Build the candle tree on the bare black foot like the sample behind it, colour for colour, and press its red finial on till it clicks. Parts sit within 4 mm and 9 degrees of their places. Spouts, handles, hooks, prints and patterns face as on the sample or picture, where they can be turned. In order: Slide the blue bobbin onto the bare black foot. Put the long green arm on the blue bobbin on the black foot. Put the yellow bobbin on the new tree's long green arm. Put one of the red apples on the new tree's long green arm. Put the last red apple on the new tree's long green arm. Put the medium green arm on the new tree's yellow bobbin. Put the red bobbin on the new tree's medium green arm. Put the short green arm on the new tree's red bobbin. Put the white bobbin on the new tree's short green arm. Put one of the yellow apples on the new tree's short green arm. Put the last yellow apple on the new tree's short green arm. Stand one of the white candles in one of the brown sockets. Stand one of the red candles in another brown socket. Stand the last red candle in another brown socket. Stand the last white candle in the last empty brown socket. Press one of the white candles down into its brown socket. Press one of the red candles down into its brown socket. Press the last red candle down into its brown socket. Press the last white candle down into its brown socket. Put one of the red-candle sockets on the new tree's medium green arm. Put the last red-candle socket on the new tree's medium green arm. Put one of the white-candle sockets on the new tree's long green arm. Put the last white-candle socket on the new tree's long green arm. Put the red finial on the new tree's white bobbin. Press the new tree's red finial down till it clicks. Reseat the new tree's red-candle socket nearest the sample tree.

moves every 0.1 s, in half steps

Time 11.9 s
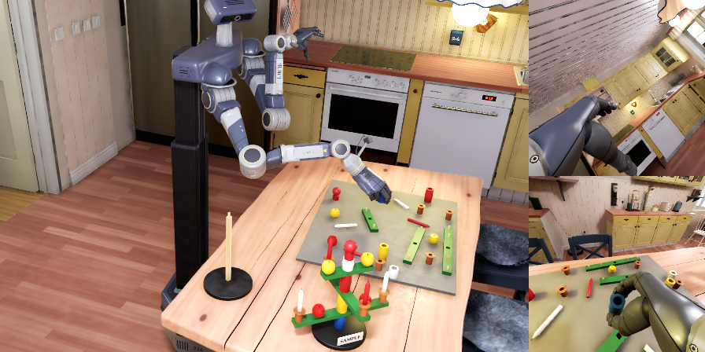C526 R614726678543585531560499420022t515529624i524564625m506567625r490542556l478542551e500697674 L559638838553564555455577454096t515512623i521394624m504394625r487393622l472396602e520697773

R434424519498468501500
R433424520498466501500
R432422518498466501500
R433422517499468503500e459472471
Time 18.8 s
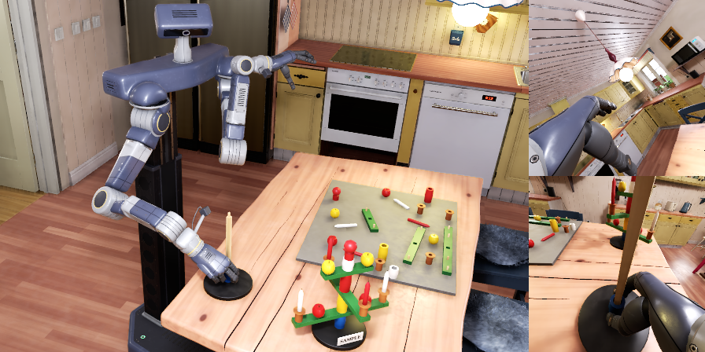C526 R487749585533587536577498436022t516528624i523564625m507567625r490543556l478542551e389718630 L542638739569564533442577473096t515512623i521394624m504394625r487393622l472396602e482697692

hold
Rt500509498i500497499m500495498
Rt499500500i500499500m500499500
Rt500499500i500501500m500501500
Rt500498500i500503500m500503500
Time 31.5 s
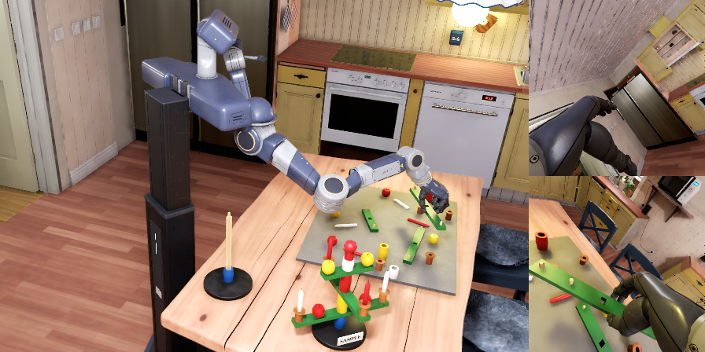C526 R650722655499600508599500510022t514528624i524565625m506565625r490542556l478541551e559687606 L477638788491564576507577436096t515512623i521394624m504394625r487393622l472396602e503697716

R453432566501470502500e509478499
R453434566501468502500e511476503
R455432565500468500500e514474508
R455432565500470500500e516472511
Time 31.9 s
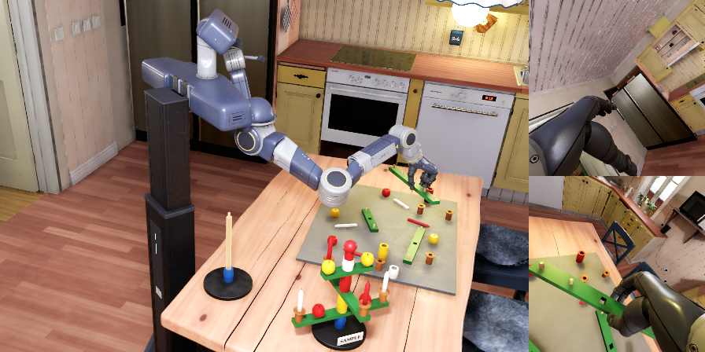C526 R640708669497600507594500533022t514528624i524565625m506565625r490542556l478541551e561682606 L477638788491564576507577436096t515512623i521394624m504394625r487393622l472396602e503697716

R455434565501470502500e519472516
R455434565501470502500e521468520
R456436562500470500500
R456438559500472500500
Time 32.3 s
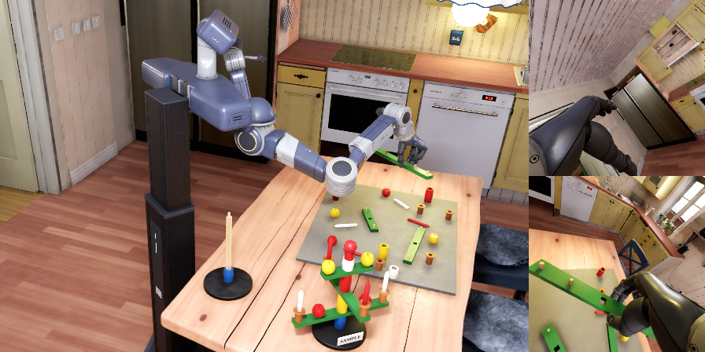C526 R631694683495600506584501554022t514528624i524565625m506565625r490542556l478541551e565675610 L477638788491564576507577436096t515512623i521394624m504394625r487393622l472396602e503697716

R462448549501476502500
R472462536501482502500
R485476521500490500500
hold
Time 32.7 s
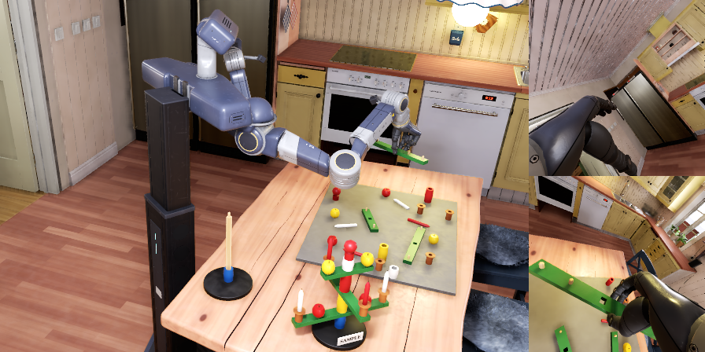C526 R627687690494600506577501563022t514528624i524565625m506565625r490542556l478541551e568671614 L477638788491564576507577436096t515512623i521394624m504394625r487393622l472396602e503697716

R496498500
hold
hold
hold
hold
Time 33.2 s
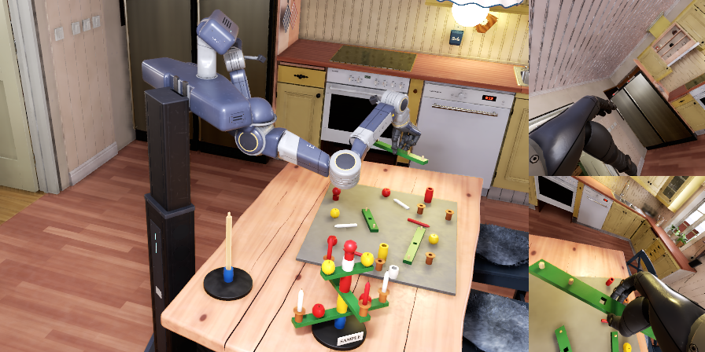C526 R627687690494600506577501563022t514528624i524565625m506565625r490542556l478541551e568671614 L477638788491564576507577436096t515512623i521394624m504394625r487393622l472396602e503697716

B500501496
B499504490
B499507482
B499509475
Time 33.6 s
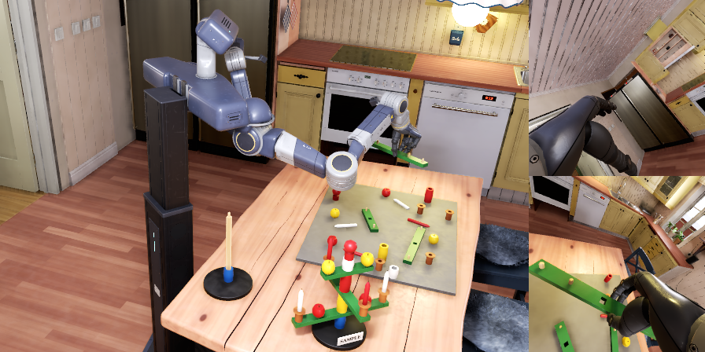C526 R626687684494600506580501560022t514528624i524565625m506565625r490542556l478541551e565671612 L480638788494564576504577436096t515512623i521394624m504394625r487393622l472396602e503696716

B499511467
B498514461
B498516455
B498518449
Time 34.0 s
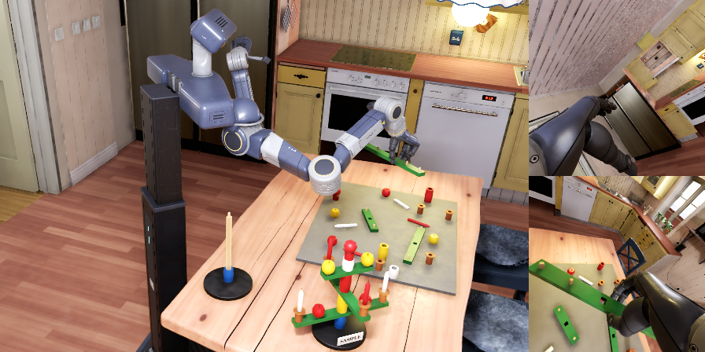C526 R621687667495600507587501549022t514528624i524565625m506565625r490542556l478541551e553671604 L490638789504564576496577436096t515512623i521394624m504394625r487393622l472396602e504696714

B498520443
B497522437
B497523433
B497525429
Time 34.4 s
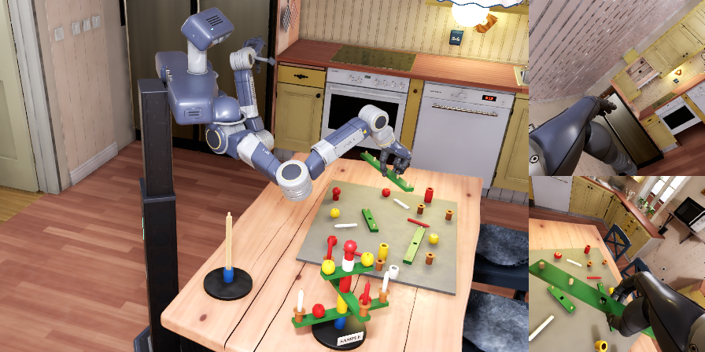C526 R609687642496600508595501531022t514528624i524565625m506565625r490542556l478541551e530671594 L504638787519564574483577438096t515512623i521394624m504394625r487393622l472396602e503696711

B498526426
B498527423
B497528421
B497529419
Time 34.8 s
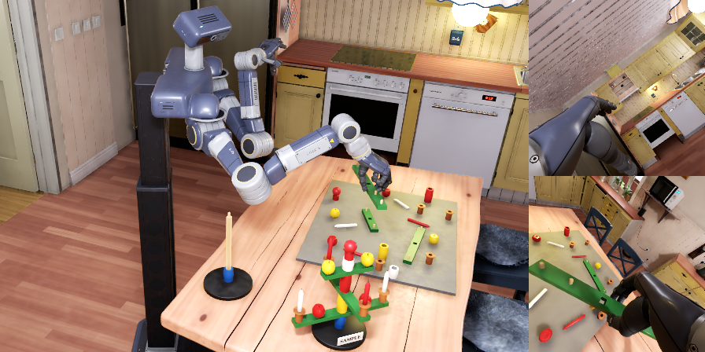C526 R588687616498600509600501507022t514528624i524565625m506565625r490542556l478541551e501671587 L522638781536564567469577444096t515512623i521394624m504394625r487393622l472396602e502697708

B498529418
B498529418
B497529419
B497528420
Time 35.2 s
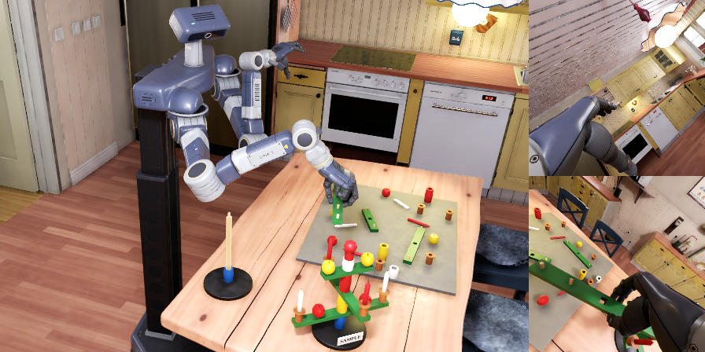C526 R560687594500600509598501482022t514528624i524565625m506565625r490542556l478541551e469671588 L538638771552564556456577453096t515512623i521394624m504394625r487393622l472396602e500697705

B497527422
B498527424
B498526427
B497524431
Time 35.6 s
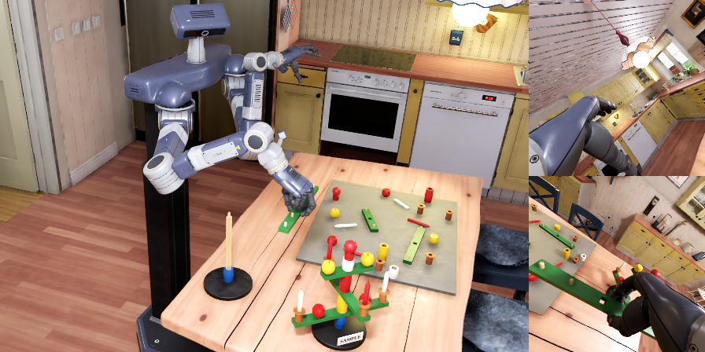C526 R531687581502600508592501460022t514528624i524565625m506565625r490542556l478541551e440671597 L550638758564564543446577465096t515512623i521394624m504394625r487393622l472396602e498697702

B497523436
B498521440
B498519445
B498517452
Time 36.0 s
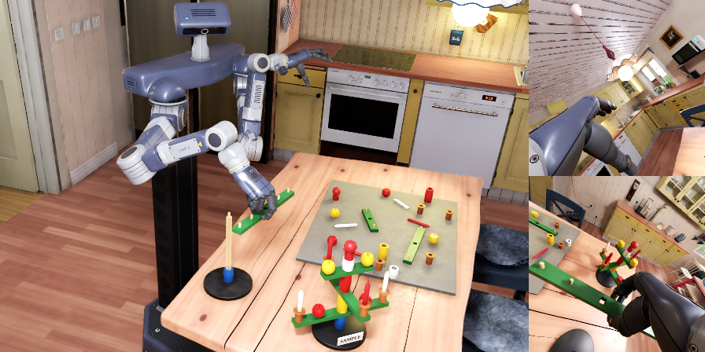C526 R506687575504600508583501444022t514528624i524565625m506565625r490542556l478541551e419671608 L556638747570564530441577475096t515512623i521394624m504394625r487393622l472396602e496697701

B498515458
B498513464
B499510471
B499508478
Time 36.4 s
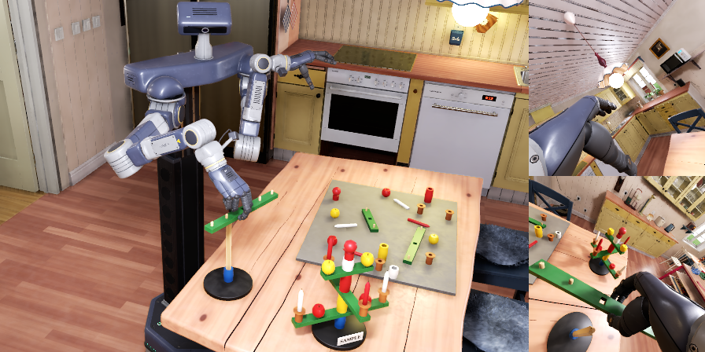C526 R492687575505600507577501436022t514528624i524565625m506565625r490542556l478541551e407671617 L560638740573564523438577481096t515512623i521394624m504394625r487393622l472396602e494697700

B499505485
B499502493
hold
hold
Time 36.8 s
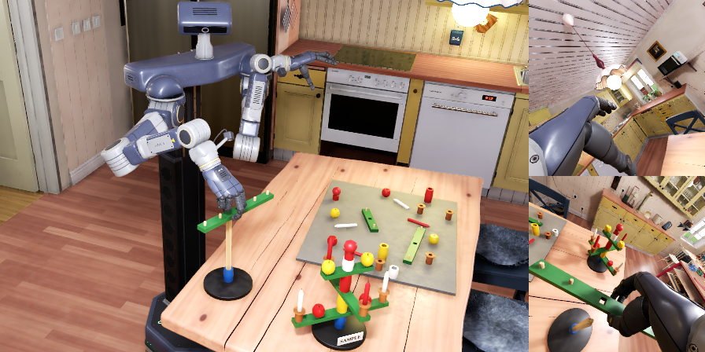C526 R489687574505600507575501434022t514528624i524565625m506565625r490542556l478541551e404671619 L560638738573564522438577483096t515512623i521394624m504394625r487393622l472396602e494697700

hold
hold
R497498507
R484500517501502497500
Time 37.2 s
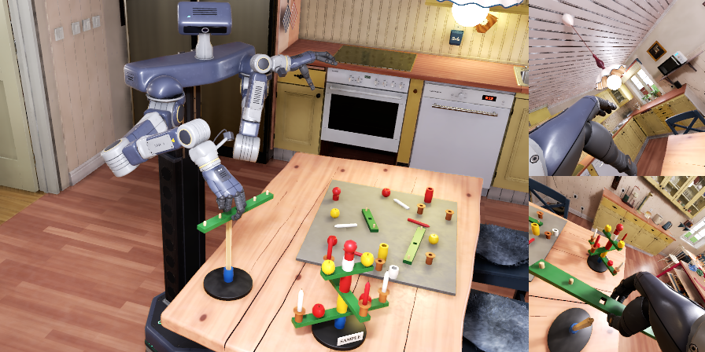C526 R489687574505600507575501434022t514528624i524565625m506565625r490542556l478541551e404671619 L560638738573564522438577483096t515512623i521394624m504394625r487393622l472396602e494696700

R471504525501504495500
R468506524503502493500
R475508520502502496500
R487508513
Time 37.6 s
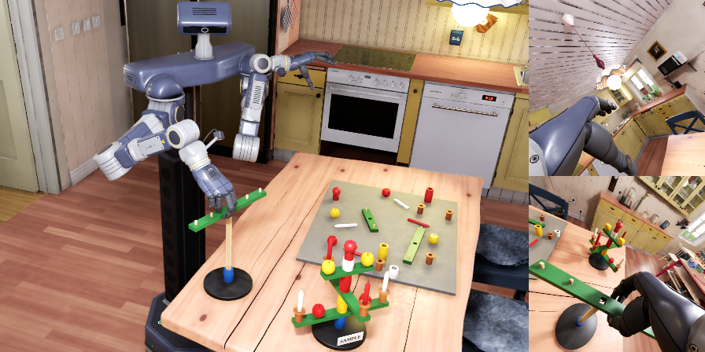C526 R482689579509599508574499432022t514528624i524565625m506565625r490542556l478541551e398676622 L560638738574564522438577482096t515512623i521394624m504394625r487393622l472396602e494696700

R497510507502500499500
R502510503
R499510503500500500500
R498512504
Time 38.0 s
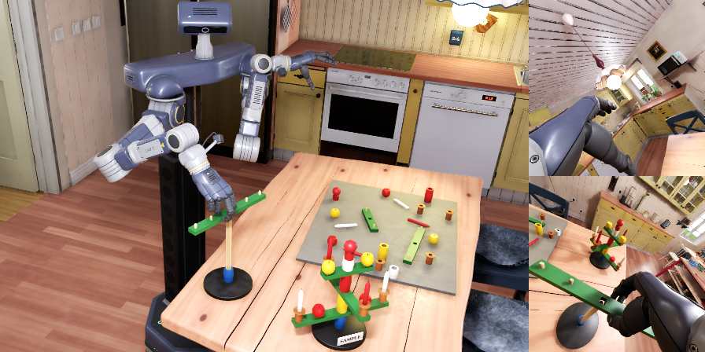C526 R482692579509599509574499433022t514528624i524565625m506565625r490542556l478541551e397678623 L560638738573564522438577482096t515512623i521394624m504394625r487393622l472396602e494697700

R499516505
R500518504
R499520503e498510504
R499534503e495518508
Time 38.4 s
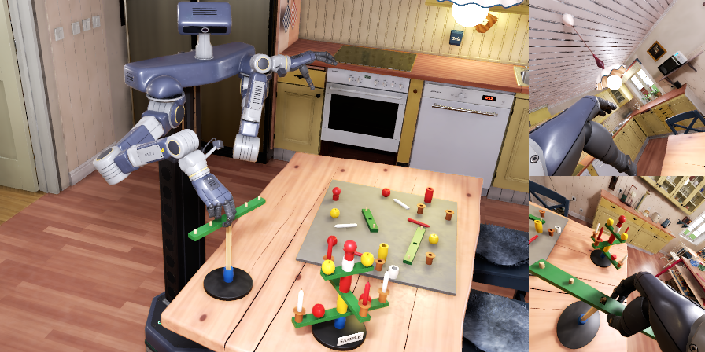C526 R482697579509599509574499433022t514528624i524565625m506565625r490542556l478541551e396681624 L560638738573564522438577483096t515512623i521394624m504394625r487393622l472396602e494697700

R499550503e493528511
R500566504e493538516
R499578503e496548521
R499584503e497546523
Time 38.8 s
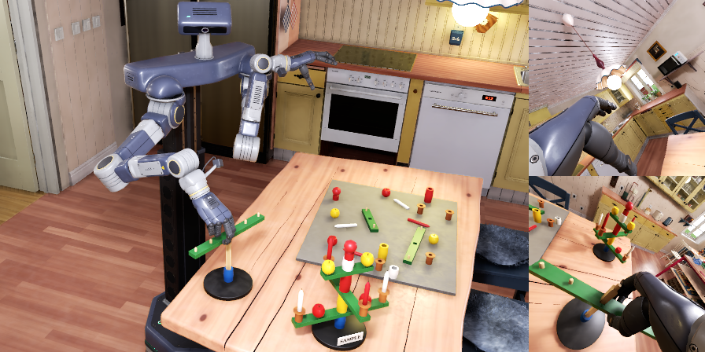C526 R482713579509599509574500433022t514528624i524565625m506565625r490542556l478541551e395689628 L560638738573564522438577483096t515512623i521394624m504394625r487393622l472396602e494696700

R500584504e497544523
R500582504e500544523
R499580503e502540522
R499568503
